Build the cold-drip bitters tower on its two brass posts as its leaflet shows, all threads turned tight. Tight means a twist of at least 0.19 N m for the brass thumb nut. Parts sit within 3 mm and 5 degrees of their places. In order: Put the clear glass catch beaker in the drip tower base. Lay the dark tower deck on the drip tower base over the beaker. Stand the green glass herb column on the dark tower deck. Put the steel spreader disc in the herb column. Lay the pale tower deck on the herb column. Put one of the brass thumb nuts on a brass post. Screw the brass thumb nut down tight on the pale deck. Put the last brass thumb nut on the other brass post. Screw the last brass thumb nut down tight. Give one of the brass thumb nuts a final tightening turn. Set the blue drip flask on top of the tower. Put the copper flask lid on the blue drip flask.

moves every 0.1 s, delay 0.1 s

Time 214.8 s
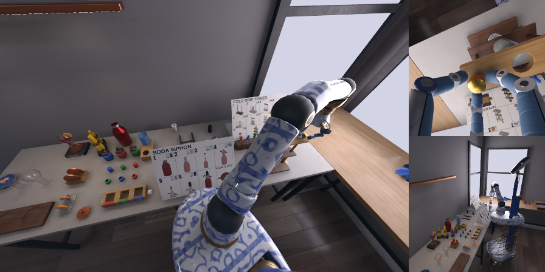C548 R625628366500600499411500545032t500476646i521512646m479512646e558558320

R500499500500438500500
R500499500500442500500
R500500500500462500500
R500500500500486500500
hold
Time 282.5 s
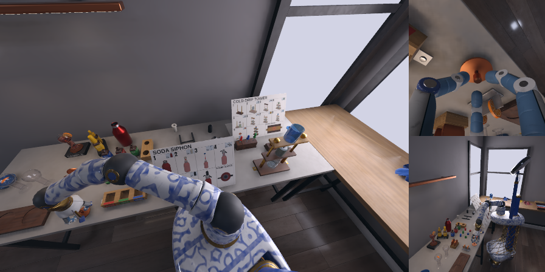C548 R348688291474597504414479453027t500480647i519511646m481511646e438595300

R498507501t500505500i496497500m504498500
R499503500t500505500i496497500m504498500
Rt500505500i496497500m504498500
Rt500505500i496498500m504498500
Rt500505500i496498500m504497500
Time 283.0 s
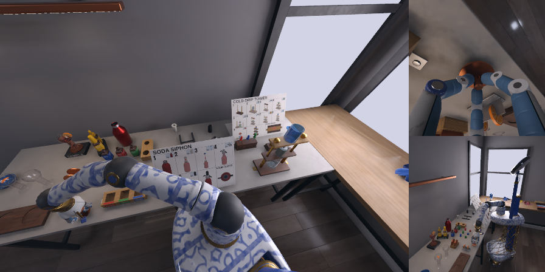C548 R347691292474597504414479453013t500488647i513508647m487508647e437598300

Rt500500499i499500500m504497500
Rt500503498i496497498m503498498
Rt500507496i492495495m507496495
Ri491495495
hold
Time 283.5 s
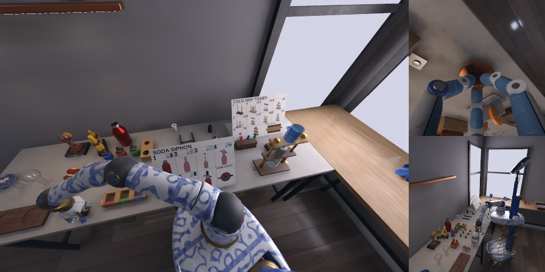C548 R347691292474597504414479453010t500490646i512507647m488507646e437598300

hold
R500495500
R501487500m507497497
R510477503500501500500
R522468506500502500500
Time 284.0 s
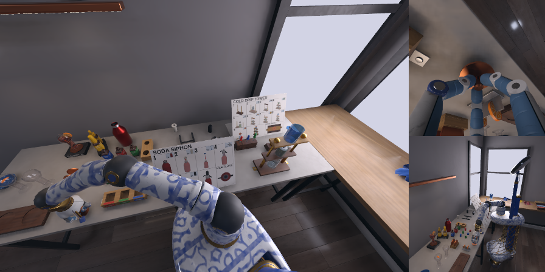C548 R347687292474596505414479453009t500490646i512507647m488507646e438597300

R537463510500503499500i491494495m508496496e527450519
R548462513500503499500t500507496i490493494m509495495
R554463515499503499500t500508496i489492494m510495495
R557465516499504498500
R558467516499504498500
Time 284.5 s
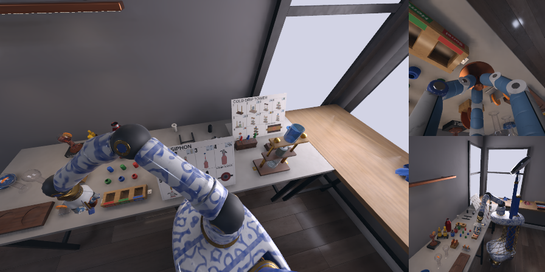C548 R372667299475597506411479458009t500490646i512507647m489507646e457566309

R558469515500504498500
R560469516500504498500
R560470516499504498500
R560471516499504498500
R561472516500504498500
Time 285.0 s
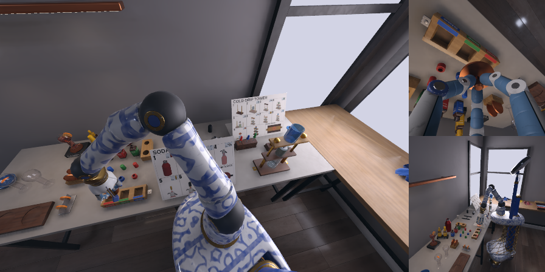C548 R402652307476597507409480465009t500490646i512507647m489507646e484544307

R562473516500504499500
R563474517499504499500
R562476517499504499500
R561479516500504498500
R561480515500504497500e512495411
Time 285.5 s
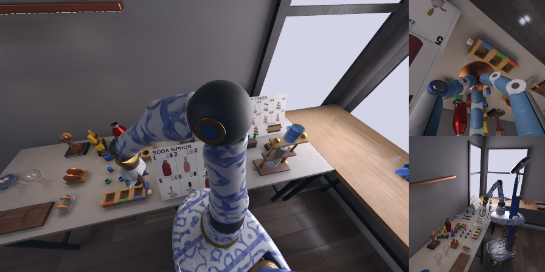C548 R430640315476597509406480471009t500490646i512507647m489507646e506533290

R561479515500504498500
R561477516500504500500
R563478516500504500500
R564479516500504500500i488493493m509495495
R563480516500504500500
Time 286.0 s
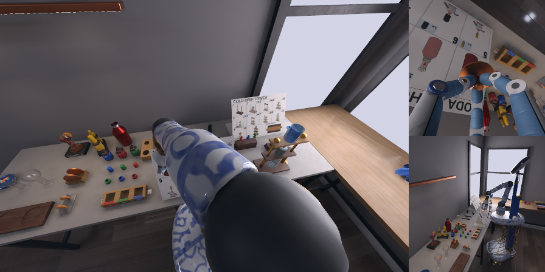C548 R465628324477597511404479479009t500490646i512507647m489507646e514535251

R563481517500504499500e514504486
R564481516500504499500e514502493
R564482516500504499500e507501497
R565482517500505499500e504500501
R564483517500505499500
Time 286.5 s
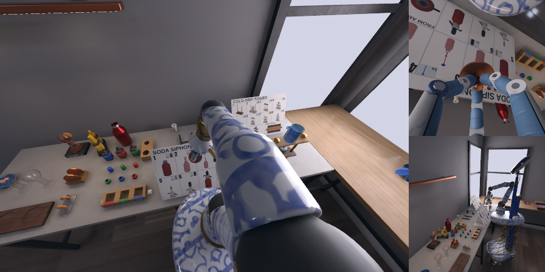C548 R498619332476596512404478486009t500490646i512507646m489507646e519537247

R566483517500504499500
R565483516500504499500
R565483516500504499500
R565484516500505500500
R567484517500505500500
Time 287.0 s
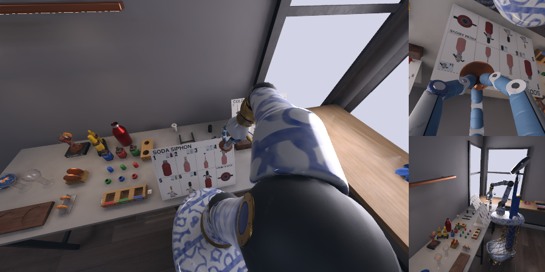C548 R530610341475596514403476493009t500490646i512507646m489507646e520534257

R566484517500505499500
R565484517500505499500
R566484517500505500500
R566484517500505500500
R566484516500506499500
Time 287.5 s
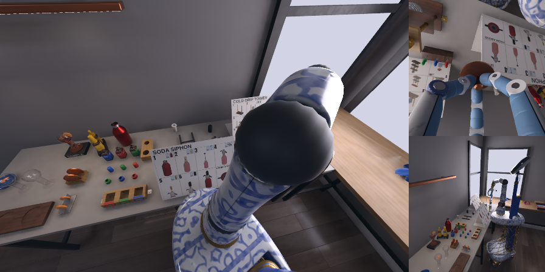C548 R563602349475596516403475501009t500490646i512507646m489507646e523532282

R565485516500507499500
R565486516500508499500
R566487517500509499500
R561491516500511498500
R554499513500513497500
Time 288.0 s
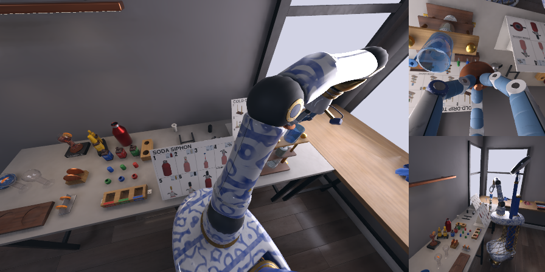C548 R596595358479596519404476516009t500490646i512507646m489507646e537541310

R539508510501512497500
R523517506501509498500
R510517503
R503509501
hold
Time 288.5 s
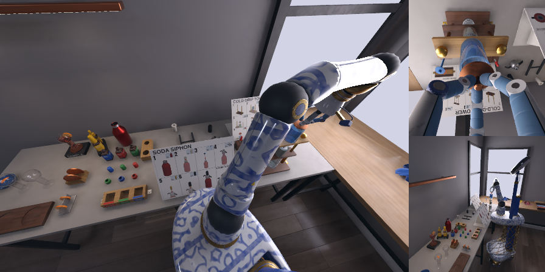C548 R608600361483596522407478528009t500490646i512507646m489507646e544546315

hold
R500505502498500498500
R500510503496500497500
R500512502496500498500
R500509500
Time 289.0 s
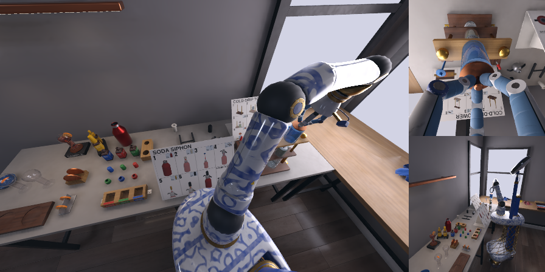C548 R608604361486597518406481529009t500490646i512507646m489507646e543547316

R500505500
hold
hold
hold
Rt501506498i490495495m506496497
Rt500502499i497498498m502499499
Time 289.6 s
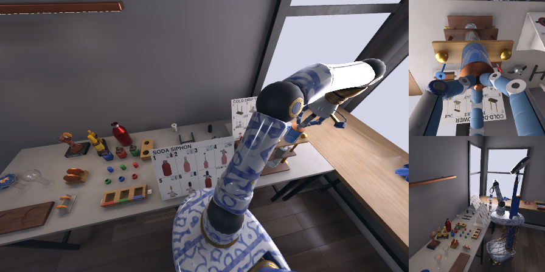C548 R608605362486598517406482529009t500490646i512507646m489507646e543547317

Rt500499500i501500500m500501500
Ri501500500m499501500
Rt500498500i501501500m499501500
Rt500498500i502501500m498501500
Rt500493500i505503500m495502500
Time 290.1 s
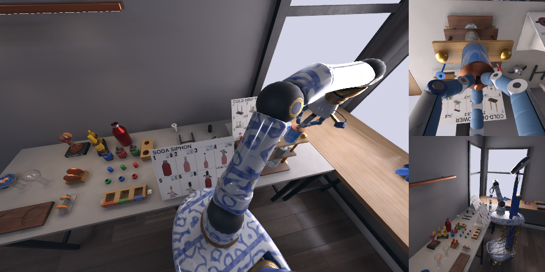C548 R608605362486598517406482529013t500487647i514508647m487508646e543547317

Rt500492500m495503500
Ri503502500m497502500
hold
R500498499
R501488498
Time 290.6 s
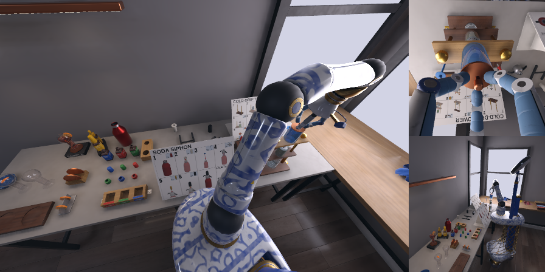C548 R608605362486597517406482529026t500479647i518511647m482511646e543547317

R500476496m499500500
R493472491
R485473484
R476475476
R471479472
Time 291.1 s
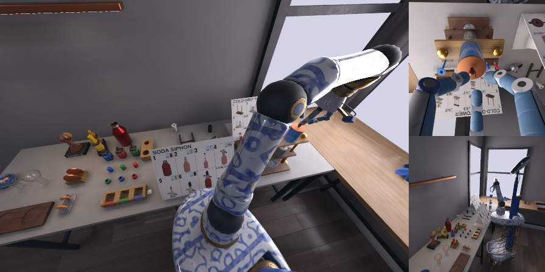C548 R604594356487598518406482529026t500479647i519511647m482511646e538541309

R473484475
R479488481
R489493490
hold
hold
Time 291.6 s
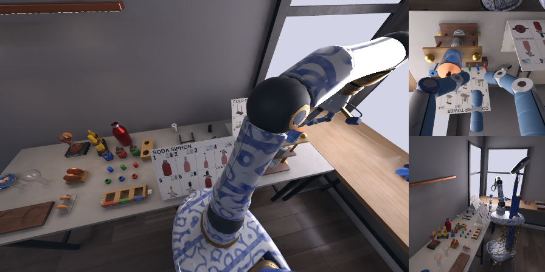C548 R594587347487597518406482528026t500479647i519511647m482511646e531536299

hold
hold
hold
hold
hold
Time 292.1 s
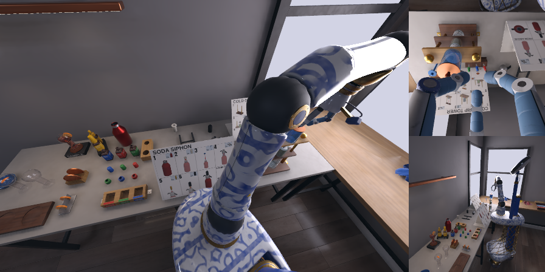C548 R594587347486597517406482529026t500479647i519511647m482511646e531536299

hold
hold
hold
hold
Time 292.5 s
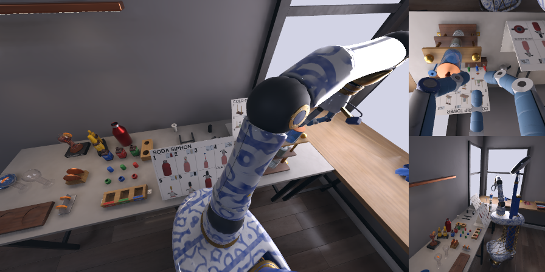C548 R594587347486597517406482528026t500479647i519511647m482511646e531536299

hold
hold
hold
hold
hold
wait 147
done
